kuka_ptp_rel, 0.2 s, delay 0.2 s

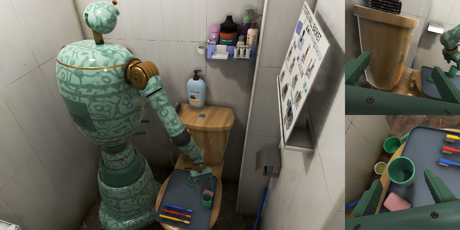R joints -1 38 -37 60 42 -85 3, 113 -512 98, -44 -48 -76, -74 68 0, 72. L joints -12 2 -14 65 140 -71 55, 262 5 236, 46 -89 0, -89 -46 -2, 106. Torso joints 324. Base. Camera -608 -885 1228, 64 49 -60, 56 -83 -7

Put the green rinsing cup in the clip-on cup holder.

R: PTP_REL {A1 2.05, A2 -1.91, A3 -1.15, A4 -7.09, A5 -1.64, A6 5.49, A7 -3.20}
